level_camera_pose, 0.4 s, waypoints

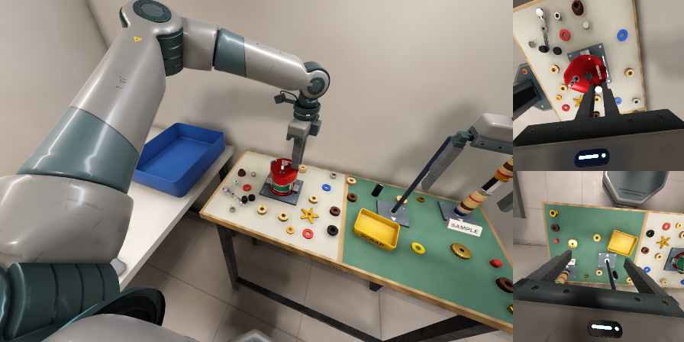R 455 326 283, 0 100 0, -90 0 44, 128. L 131 416 495, 0 100 0, 49 0 87, 18. Base. Camera 1319, 0 68 74, 100 0 0
R614582321500600500410500544128 L533604374500600500549500587018 B500500500

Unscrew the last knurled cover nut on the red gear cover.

L533604374500600500557500582033
